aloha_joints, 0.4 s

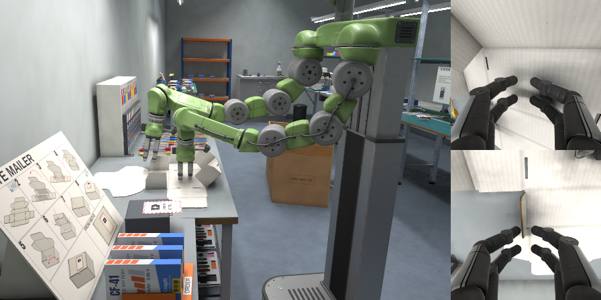R joints 0 42 22 44 138 122 50, 706 -199 59, 17 -1 -99, 4 100 0, 16, tips 18 -16 146, 18 17 146, -18 16 147, -18 -16 147. L joints -22 22 38 47 160 121 72, 570 -94 19, -1 -38 -92, 5 92 -38, 20, tips 18 14 143, 18 -22 147, -18 -22 147, -18 15 144. Torso joints 624. Base. Camera 639 1260 478, -16 -95 -26, -99 16 3
[-0.379, 0.381, 0.659, 0.819, 2.787, 2.110, 1.254, 0.16, 0.018, 0.014, 0.143, 0.018, -0.022, 0.147, -0.018, -0.022, 0.147, -0.018, 0.015, 0.144, -0.002, 0.736, 0.391, 0.765, 2.400, 2.126, 0.877, 0.13, 0.018, -0.016, 0.146, 0.018, 0.017, 0.146, -0.018, 0.016, 0.147, -0.018, -0.016, 0.147, 0.624, 0.000, 0.000, 0.000]

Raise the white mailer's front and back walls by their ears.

[-0.381, 0.375, 0.643, 0.819, 2.802, 2.088, 1.267, 0.22, 0.018, 0.022, 0.146, 0.018, -0.021, 0.146, -0.018, -0.022, 0.147, -0.018, 0.022, 0.147, -0.001, 0.741, 0.387, 0.760, 2.402, 2.123, 0.878, 0.01, 0.018, -0.008, 0.146, 0.018, 0.009, 0.146, -0.018, 0.007, 0.147, -0.018, -0.007, 0.147, 0.623, 0.000, 0.000, 0.000]
